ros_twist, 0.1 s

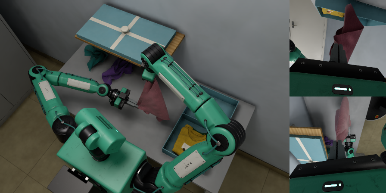R 428 -24 526, 16 20 -97, -97 -15 -19, 2. L 401 66 213, 13 -96 -24, 99 13 1, 2. Base. Camera -96 -393 1452, 39 32 -86, 52 -85 -8

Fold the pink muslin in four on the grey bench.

right_twist: {linear: {x: -0.014, y: -0.025, z: -0.028}, angular: {x: 0.12, y: 0.04, z: -0.09}}
right_gripper: {position: 0.000}
left_twist: {linear: {x: -0.009, y: 0.080, z: 0.030}, angular: {x: 0.50, y: 0.03, z: -0.18}}
left_gripper: {position: 0.000}
cmd_vel: {linear: {x: 0.000, y: 0.000}, angular: {z: 0.00}}
